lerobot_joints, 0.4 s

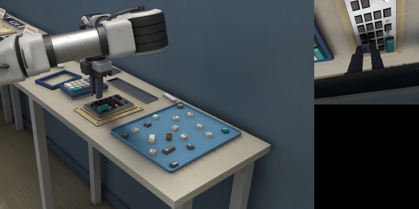R joints 18 99 -100 113 -85 77 80, 599 277 61, -1 0 -100, 24 -97 0, 17. Torso joints 626. Base. Camera 225 -798 593, 43 78 -45, 88 -47 3
{"j1.pos": 18.0, "j2.pos": 99.4, "j3.pos": -99.7, "j4.pos": 113.4, "j5.pos": -84.8, "j6.pos": 77.3, "j7.pos": 79.8, "grip.pos": 15, "t1.pos": 626.5, "forward.pos": 0.0, "left.pos": 0.0, "turn_left.pos": 0.0}

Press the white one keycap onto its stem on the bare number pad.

{"j1.pos": 17.3, "j2.pos": 99.2, "j3.pos": -100.0, "j4.pos": 113.3, "j5.pos": -85.0, "j6.pos": 77.2, "j7.pos": 81.5, "grip.pos": 12, "t1.pos": 626.5, "forward.pos": -0.1, "left.pos": 0.0, "turn_left.pos": 0.0}
